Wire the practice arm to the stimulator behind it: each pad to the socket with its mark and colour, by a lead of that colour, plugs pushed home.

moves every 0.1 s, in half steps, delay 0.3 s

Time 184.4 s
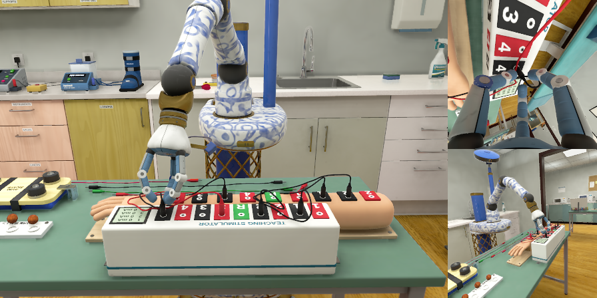C520 R467581406488587451480450416023t500481647i517509647m483510647e492486505

R576462561527524492500e555466524
R590480569533530488500e556476517
R592492570532534486500e550488511
R596504570533534484500
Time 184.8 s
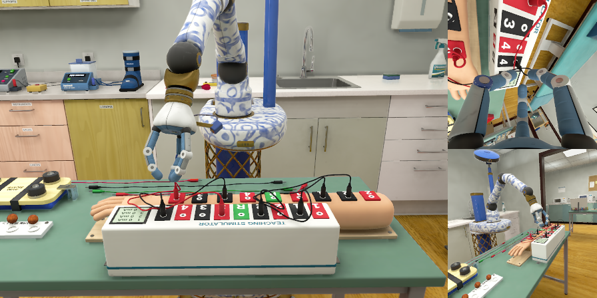C520 R475570414487590459472457414024t500481647i517509647m483510647e501478511

R596510570534534482500
R595516567533534479500
R595520567530534476500
R595524567528534475500
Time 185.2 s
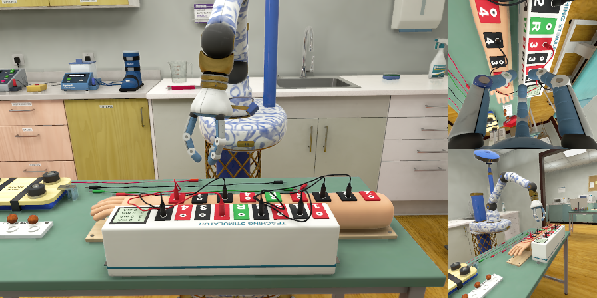C520 R495569430491598484448481417024t500481647i518509647m483510647e510476514

R596528565526534474500
R595534563525534472500
R595538563524532469500
R593540562522532470500
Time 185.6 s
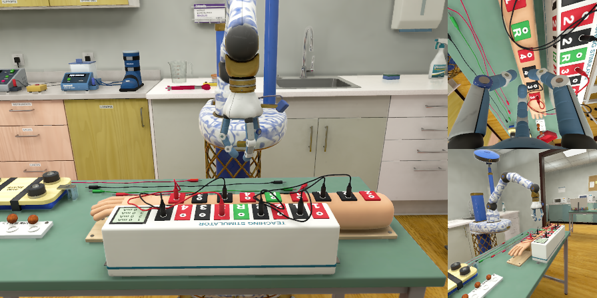C520 R515574445506600505428508431024t500481647i518509647m483510647e514476514

R593544562520532469500
R592548559516532468500
R591550557514534467500
R589554556512532466500
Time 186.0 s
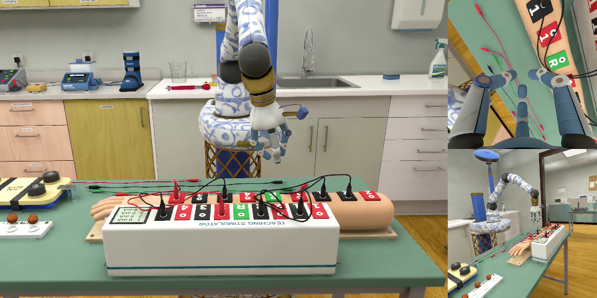C520 R536581458529594516418533453024t500481647i518509647m483510647e514476514

R590558554510532467500
R589564551507530468500
R583566549506528472500
R570564539503524477500
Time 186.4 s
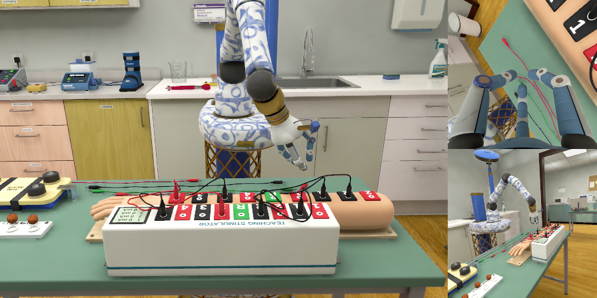C520 R557592470554583516421556477024t500481647i518509647m483510647e512479510

R557562529503516484500
R540554517502508490500e486560457
R525546508500504496500e496548468
R514534504
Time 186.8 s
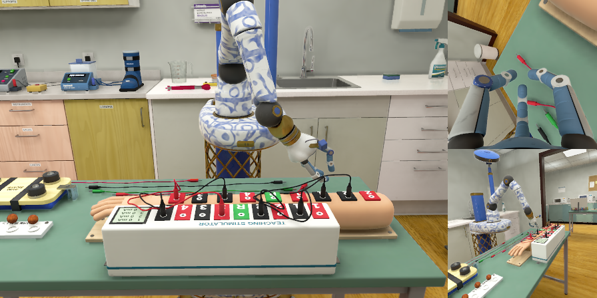C520 R574606479570571507429571493024t500481647i518509647m483510647e506491500

R508522501
R504510500
R502502501
hold
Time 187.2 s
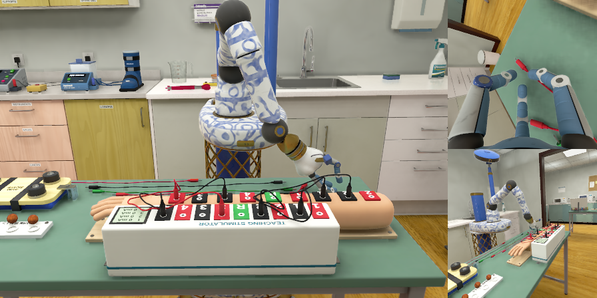C520 R580614480573569505432573495024t500481647i518509647m483510647e506498495

hold
R510502498
R521506496
R526508496500498500500
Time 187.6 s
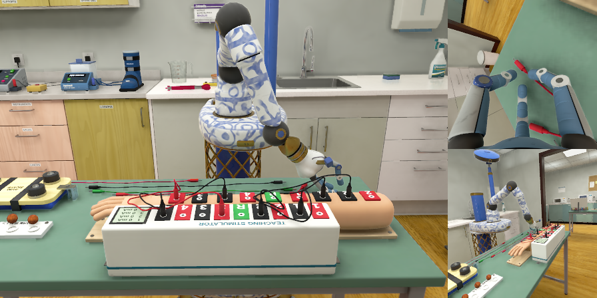C520 R580615480573569505432573495024t500481647i518509647m483510647e506499495

R523506497
R516508498
R504512500
R500512500
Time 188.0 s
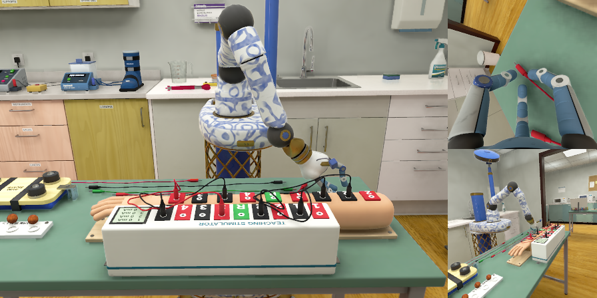C520 R584617480573569506432573495024t500481647i518509647m483510647e509501494

R500510500
R500508500
R500508500i500502500
R500508500
